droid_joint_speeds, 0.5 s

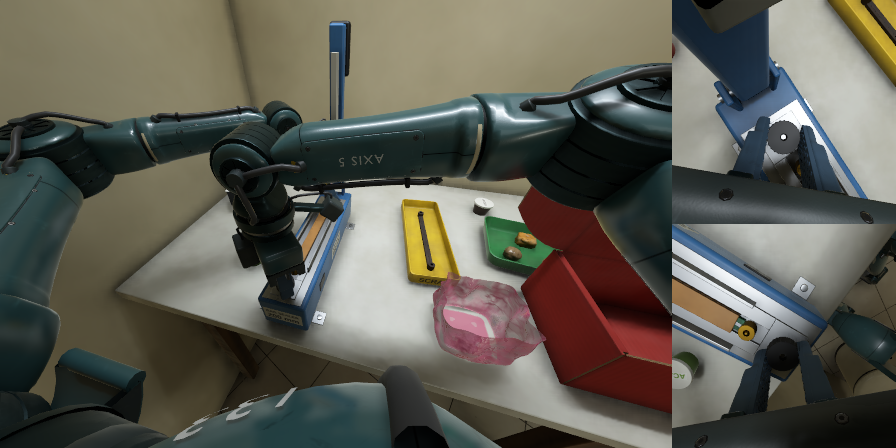R joints 110 -13 -94 89 -71 82 -34, 299 158 97, 0 1 -100, -72 -69 0, 27. L joints 100 44 -97 93 96 -62 3, 566 151 98, 32 -33 -89, -72 -70 0, 28. Torso joints 245. Base. Head 14 40. Camera 112 21 403, 74 19 -64, 25 -97 0

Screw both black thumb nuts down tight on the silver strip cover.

[0.02, -0.01, -0.02, -0.01, 0.02, -0.02, 0.35, 0.63, -0.14, -0.02, 0.19, -0.13, 0.11, -0.14, -0.49, 0.63, 0.001, 0.000, 0.000, 0.000, 0.00, 0.00]
